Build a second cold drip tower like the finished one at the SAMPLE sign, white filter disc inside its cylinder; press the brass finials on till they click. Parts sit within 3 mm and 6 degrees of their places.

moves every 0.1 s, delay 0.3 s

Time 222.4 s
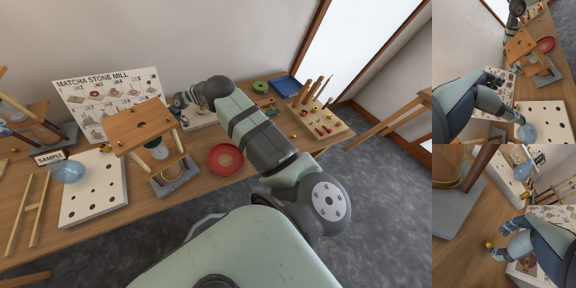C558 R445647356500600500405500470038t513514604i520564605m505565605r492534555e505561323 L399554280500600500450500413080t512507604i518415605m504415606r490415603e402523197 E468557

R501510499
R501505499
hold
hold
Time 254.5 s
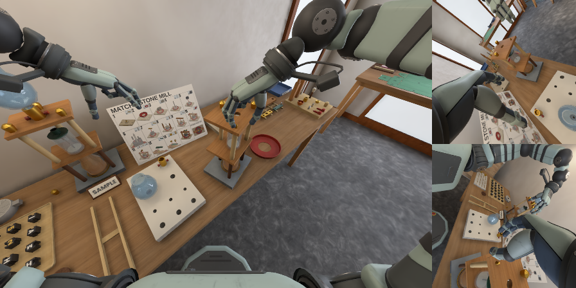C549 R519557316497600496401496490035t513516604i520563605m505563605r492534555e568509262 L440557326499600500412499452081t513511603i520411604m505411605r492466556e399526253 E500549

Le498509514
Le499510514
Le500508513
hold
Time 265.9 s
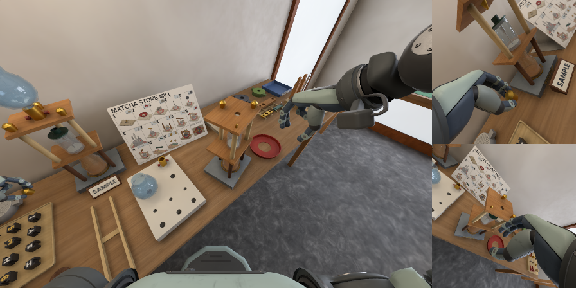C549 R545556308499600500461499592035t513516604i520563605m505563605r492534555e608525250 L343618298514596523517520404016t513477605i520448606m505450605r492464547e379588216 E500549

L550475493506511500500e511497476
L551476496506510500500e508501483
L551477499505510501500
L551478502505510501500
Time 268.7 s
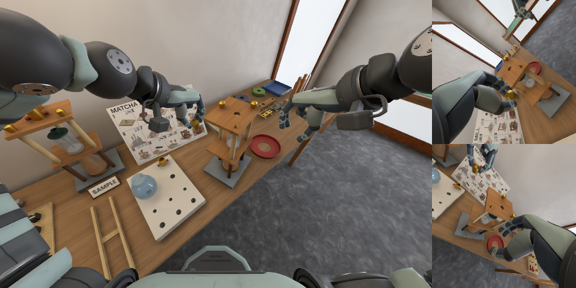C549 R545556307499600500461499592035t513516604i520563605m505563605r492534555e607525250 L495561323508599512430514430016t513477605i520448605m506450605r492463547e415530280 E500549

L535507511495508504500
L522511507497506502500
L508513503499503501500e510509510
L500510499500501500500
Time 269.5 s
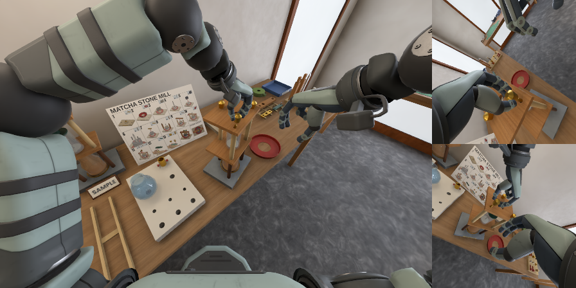C549 R545556307499600500461499592035t513516604i520563605m505563605r492534555e607525249 L519566331499600500418499442016t513477605i520448605m506450605r492463547e439528288 E500549

hold
L497499499
L496500500
hold
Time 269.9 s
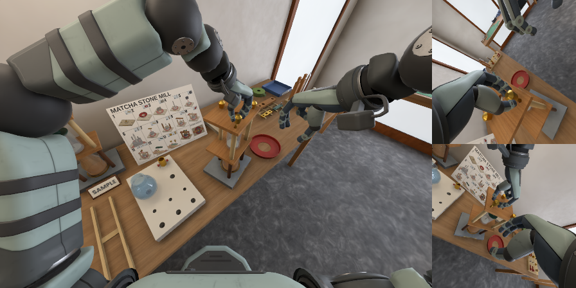C549 R545556307499600500461499592035t513516604i520563605m505563605r492534555e607525249 L519566331499600500418499442016t513477605i520448605m506450605r492463547e439528288 E500549

hold
hold
hold
hold
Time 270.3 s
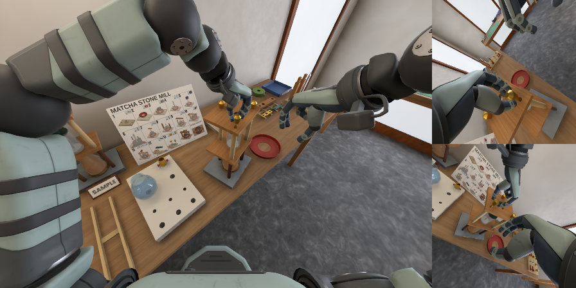C549 R545556307499600500461499592035t513516604i520563605m505563605r492534555e607525249 L518566331499600500418500442016t513477605i520448605m506450605r492463547e439528288 E500549

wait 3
L499501499500501500500
L499503500501501500500
L499505500
L499506499m499503499
L499506498
L499506499
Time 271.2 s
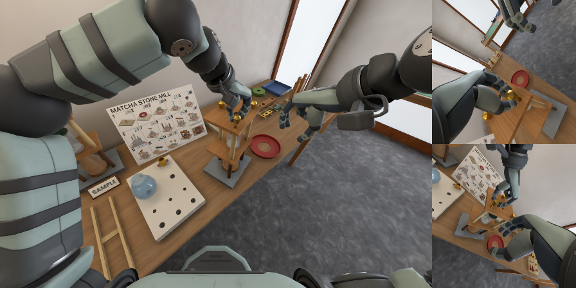C549 R545556307499600500461499592035t513516604i520563605m505563605r492534555e607525249 L518567332499600501418500443016t513477605i520448605m506450605r492463547e438529289 E500549

L499507499
L499507498
hold
hold
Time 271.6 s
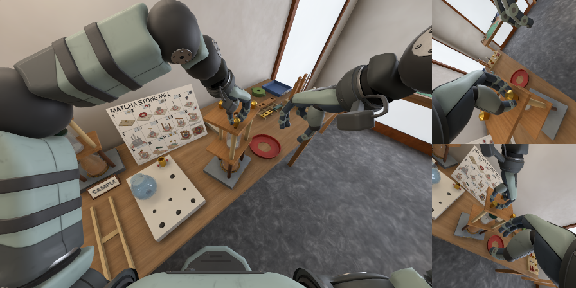C549 R545556307499600500461499592035t513516604i520563605m505563605r492534555e607525249 L518570332499600501418500443016t513477605i520448605m505449605r492463547e438530289 E500549

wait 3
L499500499t501494499i499504499m500501500
Lt501500500i500500501m500501500
Lt500501500i500499500m500499500
hold
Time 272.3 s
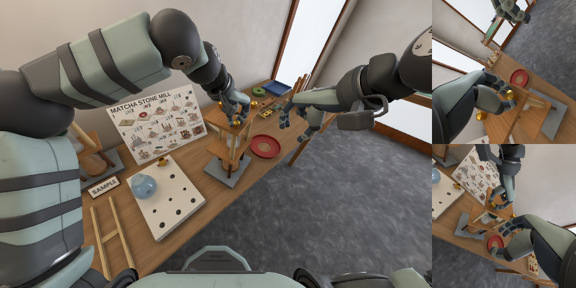C549 R545556307499600500461499592035t513516604i520563605m505563605r492534555e607525249 L518572332499600501418500443016t513477605i520448605m505449605r492463547e437530290 E500549

Lt500501500i500499499m500498500
L499499499t500501500i500499500m500498500
Lt500505500i500494500m500494500
Lt500507500i500491500m500490500r500501504
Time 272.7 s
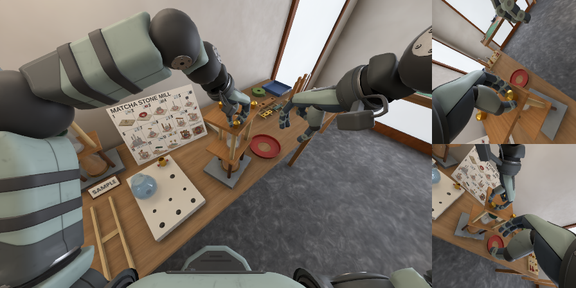C549 R545556307499600500461499592035t513516604i520563605m505563605r492534555e607525249 L518572332499600501418500443019t513479605i520446606m505448605r492463547e437531290 E500549

Lt500505500r500502505
Lt500502500i500496500r500502506
Lt500499500r500501505
Lt500499500r500501503
R499496499e499496501 L499496499e501497501
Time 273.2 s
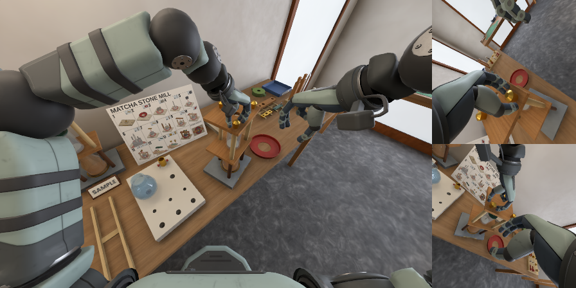C549 R545556307499600500461499592035t513516604i520563605m505563605r492534555e607525249 L518572332499600501418500443033t513485605i520438605m505439606r492465550e437530290 E500549

R499489499e499490501 L499490499r500500501e501491501
R499483498e499483501 L499483498e501484501
R498478498e499479501 L499477498e501479500
R499473498e497476501 L499472498e502476499
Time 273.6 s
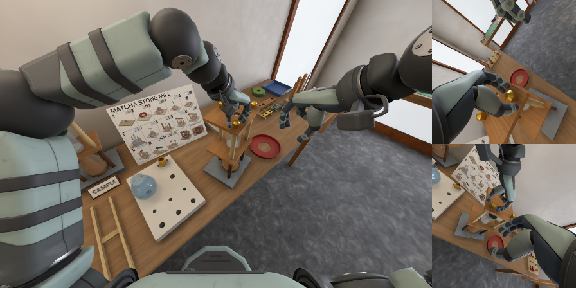C549 R545556307499600500461499592035t513516604i520563605m505563605r492534555e607525249 L518572332499600501418500443034t513484605i520437606m505437606r492466555e437530290 E500549

R499473499e497476501 L499474499e502477499
R499477499e498478501 L499477499e501479500
R499480499e499479501 L499480499e501480500
R499480499e499479501 L499479499e501480500
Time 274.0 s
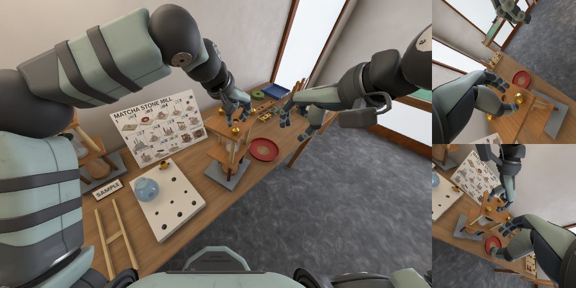C549 R545555307499600500461499592035t513516604i520563605m505563605r492534555e607525249 L518570332499600501418500443034t513484605i520437606m505437606r492466555e438530290 E500549

R499479498e499479501 L499479499e501480501
R499479498e500479502 L499480498e500481501
R499479498e500479502 L499480498e500480501
R499479499e499478501 L499478499e501479501
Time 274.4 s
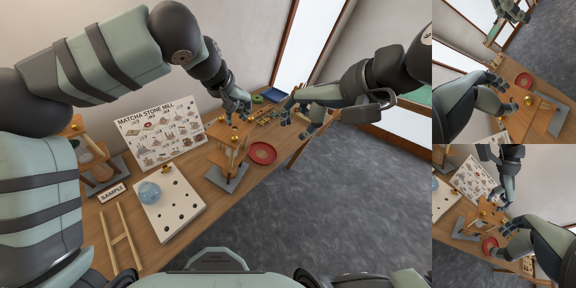C549 R545554307499600500461499592035t513516604i520563605m505563605r492534555e606524249 L518570332499600501418500443034t513484605i520437606m505437606r492466555e438529289 E500549

R499479499e499478501 L498478499e501479501
R498480499e500479502 L499480499e500480501
R498484498e501481503 L499484499e499482502
R499490498e502487502 L499490498e499488503
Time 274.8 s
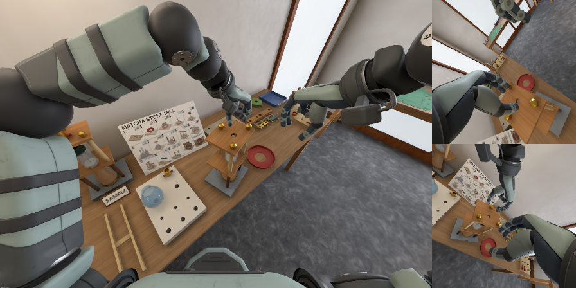C549 R545555307499600500461499592035t513516604i520563605m505563605r492534555e606525249 L518570332499600501418500443034t513484605i520437606m505437606r492466555e438530289 E500549

Re501495502
hold
hold
hold
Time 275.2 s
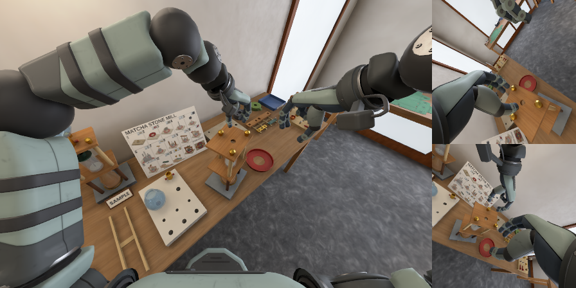C549 R545557307499600500461499592035t513516604i520563605m505563605r492534555e607526250 L518572331499600501418500443034t513484605i520437606m505437606r492466555e437531290 E500549

hold
L498505499501499500500
L498513499501499499500
L498522499502497497500
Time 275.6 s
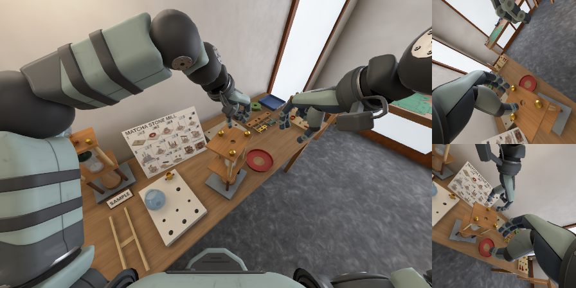C549 R545557307499600500461499592035t513516604i520563605m505563605r492534555e607526249 L518572331499600501418500443034t513484605i520437606m505437606r492466555e437531290 E500549

L497528499503496496500
L497534498504495495500
L497536498504494494500
L497532498503495495500e488523509
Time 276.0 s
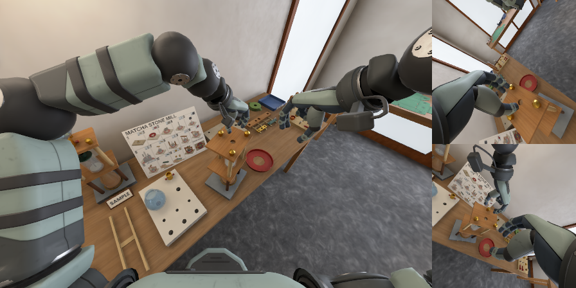C549 R545557307499600500461499592035t513516604i520563605m505563605r492534555e607526249 L518581332502600504420504440034t513484605i520437606m505437606r492466555e433535292 E500549

L498525498503497496500e492520508
R499499499 L499517499502498497500
L499511499
L499505499
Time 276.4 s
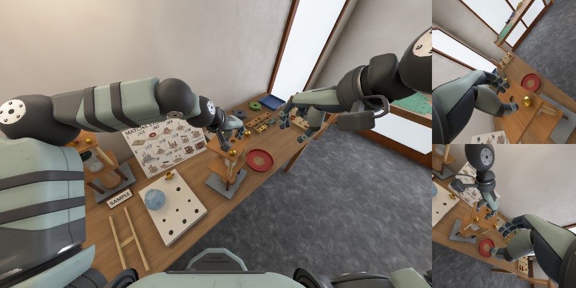C549 R545556307499600500461499592035t513516604i520563605m505563605r492534555e607525249 L518593331509599508425512435034t513484605i520437606m505437606r492466555e429542295 E500549

L499501498500499500500
hold
hold
hold
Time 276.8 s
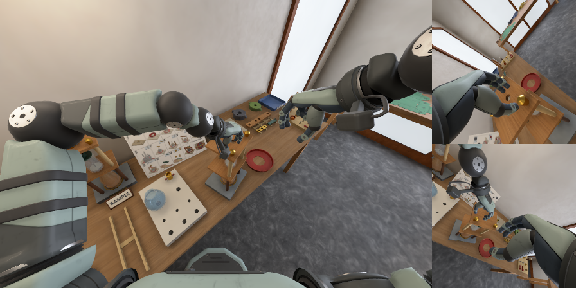C549 R545556307499600500461499592035t513516604i520563605m505563605r492534555e607525249 L518597331511599510426515434034t513484605i520437606m505437606r492466555e427546297 E500549

Lt513494500i500491500m501496501r500501501
Lt534479494i501473496m501478502r499500515
Lt543461481i502454486m500459497r497481539
Lt532448468i502455480m498446485r495438540
Lt503445461i501468479m498459483r494415513
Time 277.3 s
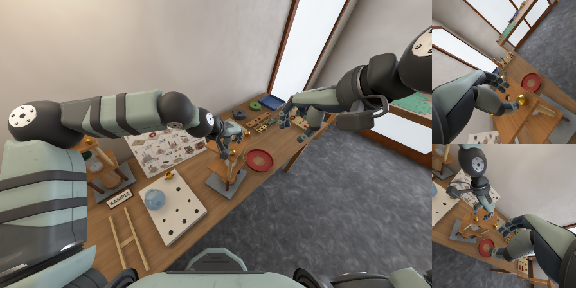C549 R545556307499600500461499592035t513516604i520563605m505563605r492534555e607525249 L518597331511599510427514434036t526479605i521428605m506431607r492467559e427545297 E500549

Lt488461471i500485487m498474483r496430490
Lt488480485i499497497m499494495r499472488
Lt495497498i497507507m500506504r500495496
Lt499512508i492533522m499539516r501521512
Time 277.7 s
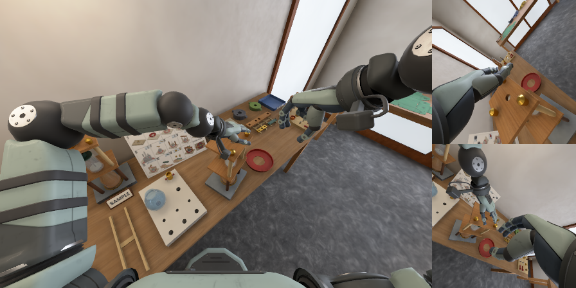C549 R545556307499600500461499592035t513516604i520563605m505563605r492534555e607525249 L518597331511599510426514434031t558425571i523383586m504380594r486399597e427545297 E500549

Lt492525512i493559523m500574500r503557508
Lt481536508i496568513m502577470r506578480
Lt473537498i499546503m503550461r505560458
Lt479528494m502517472r503527460
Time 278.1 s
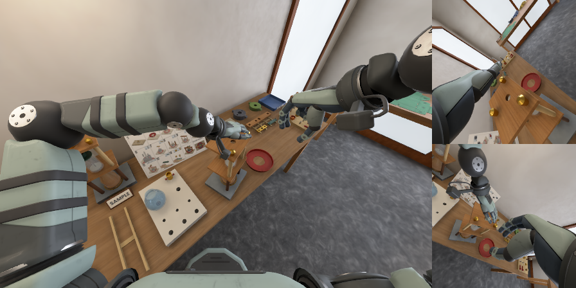C549 R545556307499600500461499592035t513516604i520563605m505563605r492534555e607525249 L518597331511599510426514434009t547419568i517398598m503398603r486395595e427545297 E500549

Lt488516496i500508498
Li500503499m500501495r500500493
Lt498502499i500503499m500500496
Lt499501499i500503499
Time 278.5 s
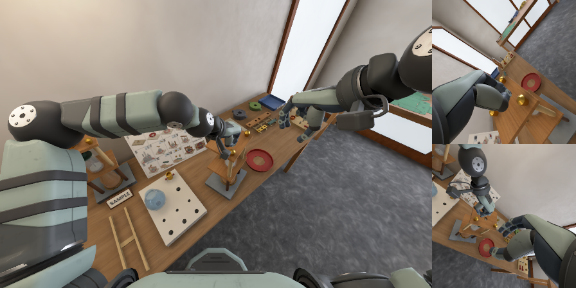C549 R545556307499600500461499592035t513516604i520563605m505563605r492534555e607525249 L518597331511599510426514434000t521460569i514455606m505463567r491466558e427545297 E500549

Lt499501499i500501500
Lm500500499
Lt499500500
L499500499
L499505498
L499510498500501500500
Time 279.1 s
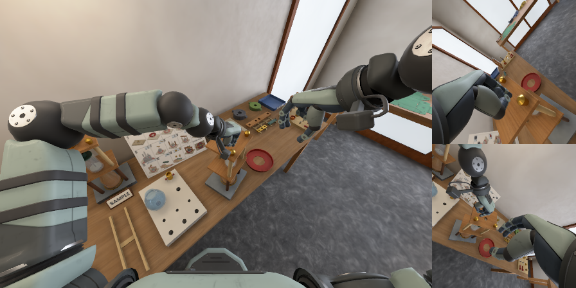C549 R545556307499600500461499592035t513516604i520563605m505563605r492534555e607525249 L518597331511599510426514434000t519463568i514459605m505463563r491466555e427545297 E500549

L499511498
L499510499
L499509499
L499508499
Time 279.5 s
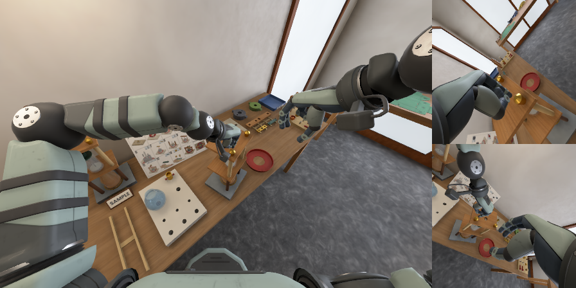C549 R545556307499600500461499592035t513516604i520563605m505563605r492534555e607525249 L518600331510599510426514434000t518463568i514459605m505464562r491466555e427547297 E500549

L499509498i500501500
L498512498500500500500
L498514499
L497516499
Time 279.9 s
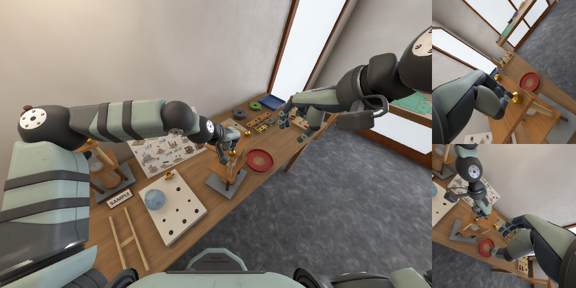C549 R545556307499600500461499592035t513516604i520563605m505563605r492534555e607525250 L518603331511599510426515434000t518463568i514459605m505464562r491466555e427549298 E500549

L497516499
hold
hold
hold
